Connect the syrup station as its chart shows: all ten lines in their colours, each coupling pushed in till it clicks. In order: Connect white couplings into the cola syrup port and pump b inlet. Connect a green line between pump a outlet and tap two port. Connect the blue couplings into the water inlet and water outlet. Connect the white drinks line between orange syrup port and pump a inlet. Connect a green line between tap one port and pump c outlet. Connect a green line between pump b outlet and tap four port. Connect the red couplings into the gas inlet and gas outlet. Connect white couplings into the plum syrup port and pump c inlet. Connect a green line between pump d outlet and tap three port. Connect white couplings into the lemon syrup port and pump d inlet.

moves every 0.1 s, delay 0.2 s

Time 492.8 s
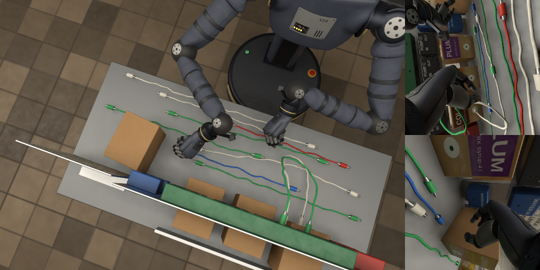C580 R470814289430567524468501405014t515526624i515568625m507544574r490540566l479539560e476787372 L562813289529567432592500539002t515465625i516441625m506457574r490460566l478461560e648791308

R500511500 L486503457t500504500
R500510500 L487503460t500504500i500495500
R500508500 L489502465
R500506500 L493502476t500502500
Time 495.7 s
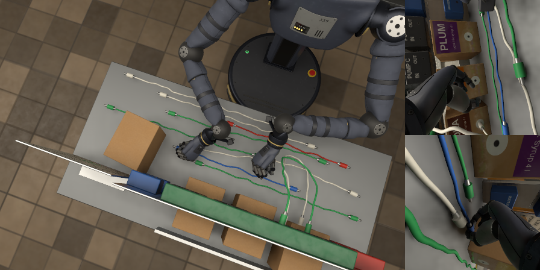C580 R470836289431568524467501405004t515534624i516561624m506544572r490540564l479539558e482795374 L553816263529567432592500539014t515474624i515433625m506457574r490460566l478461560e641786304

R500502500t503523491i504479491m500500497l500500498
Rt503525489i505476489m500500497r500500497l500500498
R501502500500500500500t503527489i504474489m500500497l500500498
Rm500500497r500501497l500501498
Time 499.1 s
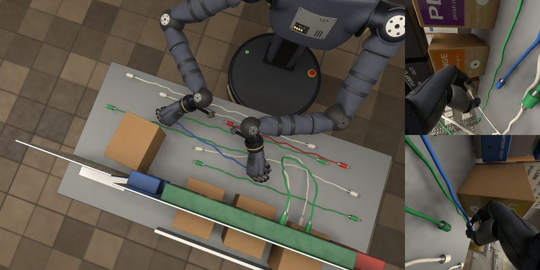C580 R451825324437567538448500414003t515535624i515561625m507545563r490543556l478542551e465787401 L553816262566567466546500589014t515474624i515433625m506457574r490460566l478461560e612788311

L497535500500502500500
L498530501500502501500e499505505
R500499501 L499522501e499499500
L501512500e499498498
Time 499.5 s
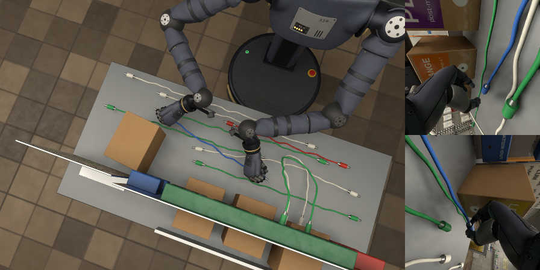C580 R451825324437567538448500414003t516535624i516561625m507545563r490543556l478542551e465787401 L552830262566567465548499588014t515474624i515433625m506457574r490460566l478461560e611791314

L500504500
hold
hold
Lt501494500i500504500
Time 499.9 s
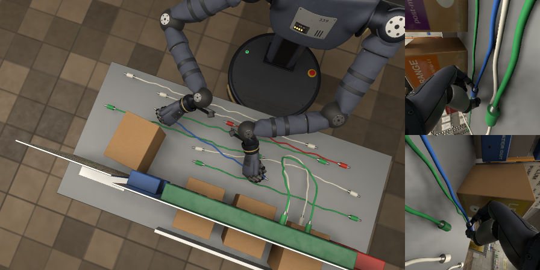C580 R451824324437567538448500414003t516534624i516561625m507545563r490543556l478542551e465786401 L551836262565567464549500587014t515474624i515433625m506457574r490460566l478461560e611791314

hold
Li500504500
Lt501495499i501504499
Lt501489497i501511497m500500497r500500497l501500498
Lt501491498i501508498
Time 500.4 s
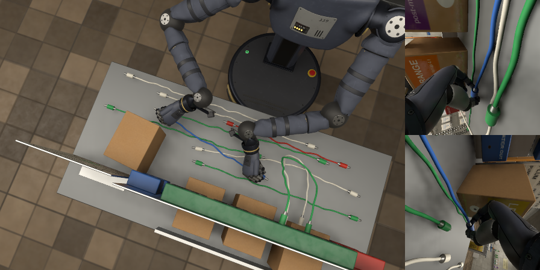C580 R451824324437567538448500414003t516534624i516561625m507545563r490543556l478542551e465786401 L551836262565567464549500587008t515469625i515436625m506457574r490460566l478461560e611791314

L500501500t501493498m500500497r500500497l501500497
L500502500m500500497r500500497l501500497
Lt502489497i502510497m500500497r500500497e499497498
Lt502484495i502515495m500500497r500500497l500500498
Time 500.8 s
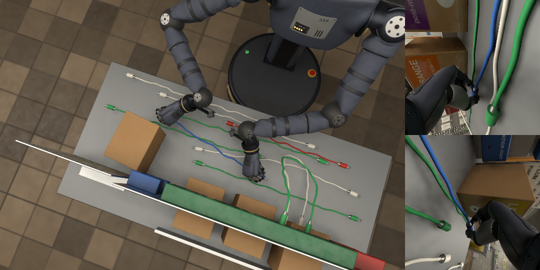C580 R451824324437567538448500414003t516534624i516561625m507545563r490543556l478542551e465786401 L551836262565567464549500587004t515467624i515438625m507457571r490460563l479461558e611791314

Lt502481493i503518493m500500497r500500497l500500498
Lt503479492i504521492m500500497l500500498
Lt503476490i504523490m500500497r500499497l500499498
Lt504474489i505526489m500500497l500499498
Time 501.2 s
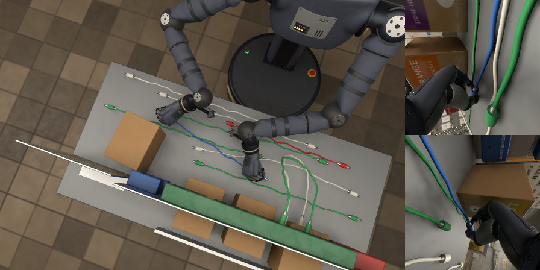C580 R451824324437567538448500414003t516534624i516561625m507545563r490543556l478542551e465786401 L551836262565567464549500587003t515466624i515439625m507456567r490460559l479461554e610790313

Lm500499498
Lm500499498r499499499l500499499
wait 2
Lr500498499l500499499
R500497500 L501494500
R500491500 L501479500
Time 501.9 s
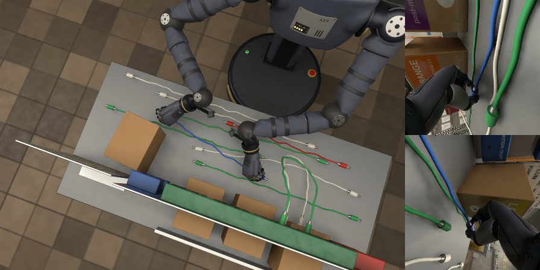C580 R451824324437567538448500414003t516534624i516561625m507545563r490543556l478542551e465786401 L551836262565567463549500587003t515465624i515439625m507455563r490458556l478459551e610790313

R500484500 L500463500t503477490i504523490
R501479500 L500454500t502486495i503515495m500499499
R502473501501496500500 L501453503500501501500t501489496i502512496e506483486
R503466501501490500500e488481509 L502458509499505502500
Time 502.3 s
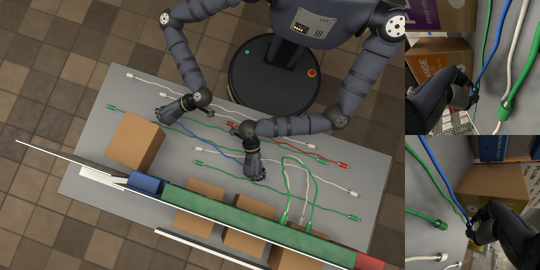C580 R451821324437567538448500414003t516534624i516561625m507545563r490543556l478542551e464785401 L551828262565567464549500587003t515465624i515439625m507455563r490457556l478458551e612788311

R505465503500485500500e486476516 L503467514498507503500t502485495i502515495
R506471504500482500500 L504476517498508504500t502482493i503518493m500500501
R506477504500481499500 L504484518498508504500t503479492i504520492
R505480503500481499500 L504489517498508504500t503476490i504523490
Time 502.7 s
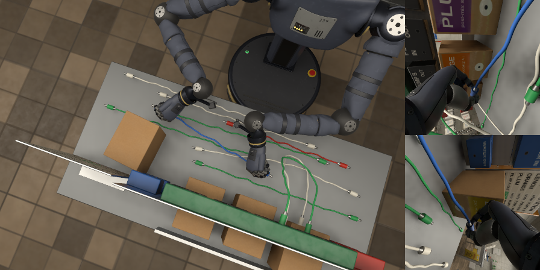C580 R452808324432567530460501408003t516534624i516561625m507545563r490543556l478542551e460778404 L552811265560568458555503584005t515466624i515439625m507454562r490457556l478458551e616782306

R505481503501481499500 L504491516498508504500t502478491i503521491
R505481503501481499500 L504491516498508504500t502487496i502513496m500500499
R505481504500481499500 L504491516498508504500t502490497i502510497
R505481504500482499500 L503491515498508504500
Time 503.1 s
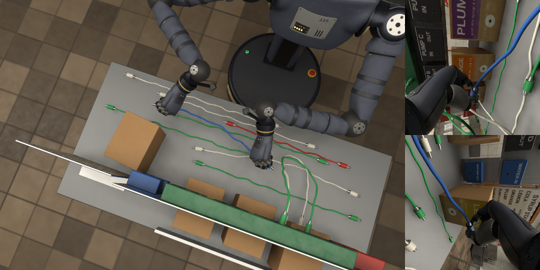C580 R454799325427567510488502401003t516534624i516561625m507545563r490543556l478542551e455768415 L553805272550570449564510576004t515466623i515439625m507455563r490457556l478458551e624783304

R505481503500482499500 L503491515498508504500
R505481503500481499500 L503491516498508504500
R506481503500481499500 L502491517498508504500
R508480502500481499500 L501491517498509504500
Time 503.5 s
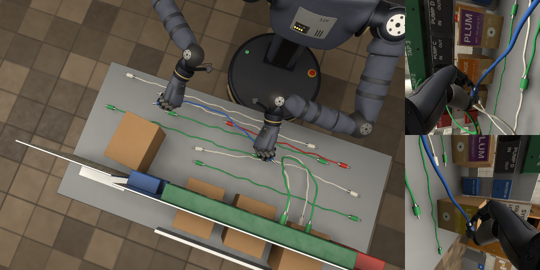C580 R457790325427568490515502401003t516534624i516561625m507545563r490543556l478542551e453754426 L554801279538571441572516567005t515466624i516438625m507455562r490457556l478458551e630784304

R509480501500481499500 L500491517498509504500
R510481501500481499500 L499491516498509504500e508497497
R511481500500481499500 L496490516498509504500
R513481499500481499500 L494490516498509505500
